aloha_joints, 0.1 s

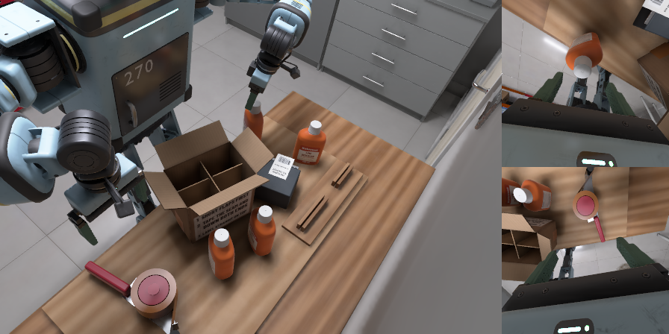R joints 101 72 -77 120 -81 103 -131, 354 -355 335, 1 0 -100, 0 -100 0, 110. L joints 87 59 -85 134 94 -89 92, 270 217 211, -20 -8 -98, 30 -95 2, 80. Torso joints 514. Base. Camera 725 -508 938, -32 53 -78, 80 59 8
[1.510, 1.029, -1.489, 2.334, 1.645, -1.551, 1.604, 0.73, 1.769, 1.265, -1.345, 2.101, -1.419, 1.794, -2.287, 1.00, 0.514, 0.000, 0.000, 0.000]

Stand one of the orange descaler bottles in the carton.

[1.506, 1.034, -1.490, 2.338, 1.635, -1.547, 1.611, 0.73, 1.769, 1.265, -1.344, 2.101, -1.419, 1.795, -2.287, 1.00, 0.514, 0.000, 0.000, 0.000]
